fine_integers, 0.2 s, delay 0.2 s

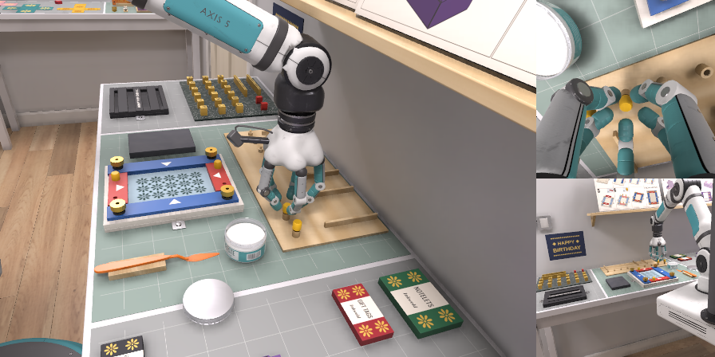R 612 -234 44, 0 0 -100, 100 -3 0, 29, tips 0 -22 146, 21 -7 147, 13 18 147, -13 18 146, -22 -7 146. Base. Camera 230 -668 462, 51 66 -55, 81 -58 6
61214,-23439,4367,-22538,-21869,-62,2868,0,-2198,14613,2113,-722,14666,1327,1844,14651,-1295,1818,14606,-2160,-677,14634,0,0,0

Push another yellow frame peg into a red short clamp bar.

61193,-23478,3493,-22536,-21868,-60,1893,0,-1588,14613,1448,-464,14668,920,1286,14652,-996,1365,14607,-1503,-526,14635,6,-14,-2
